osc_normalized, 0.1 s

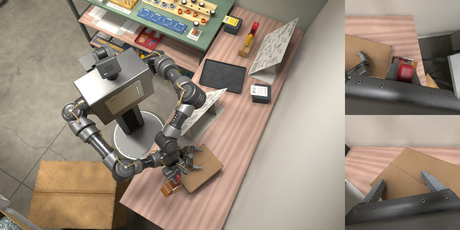R 594 174 900, 54 62 -57, 75 -66 -1, 99. L 626 -30 1089, 47 -14 -87, 0 -99 16, 22. Base. Camera 753 -124 2342, -32 22 -92, 60 80 -2

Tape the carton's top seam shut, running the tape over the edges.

[0.000, 0.000, 0.000, 0.000, 0.000, 0.000, -0.79, 0.000, 0.000, -0.006, 0.000, 0.000, 0.000, 0.99, 0.000, 0.000, 0.000]
